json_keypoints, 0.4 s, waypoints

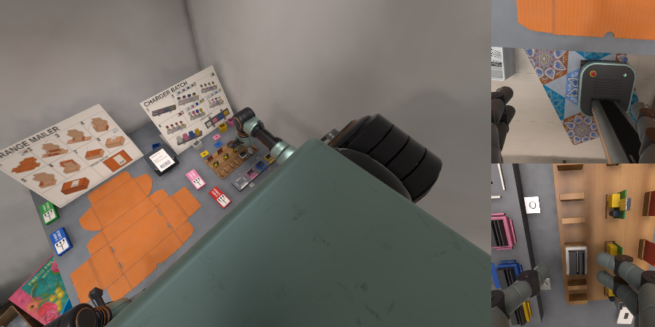R 469 -387 73, 3 0 -100, 100 -1 3, 52, tips 0 -35 145, 12 34 147, -12 34 147. L 251 269 141, 0 0 -100, 0 -100 0, 126, tips 0 75 145, 12 -74 147, -12 -74 147. Base. Camera 100 -47 816, 36 -35 -87, -69 -72 0
{"right": {"points": [465.3, -387.3, 193.2, 433.5, -386.6, 72.1, 505.1, -387.0, 74.4], "thumb": [0.0, -34.9, 145.2], "index": [11.5, 33.6, 146.7], "middle": [-11.5, 34.1, 147.1]}, "left": {"points": [251.0, 269.2, 260.8, 250.8, 196.2, 140.7, 250.9, 342.3, 140.8], "thumb": [0.0, 75.1, 145.4], "index": [11.5, -74.1, 146.5], "middle": [-11.5, -74.1, 146.5]}, "base": [0.0, 0.0, 0.000]}

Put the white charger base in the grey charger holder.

{"right": {"points": [468.5, -388.2, 192.2, 437.3, -387.9, 70.9, 509.0, -388.3, 73.7], "thumb": [0.0, -35.0, 145.2], "index": [11.5, 33.7, 146.6], "middle": [-11.5, 34.3, 147.0]}, "left": {"points": [250.6, 269.2, 260.8, 250.4, 196.2, 140.8, 250.5, 342.3, 140.8]}, "base": [-0.1, 0.1, 0.000]}
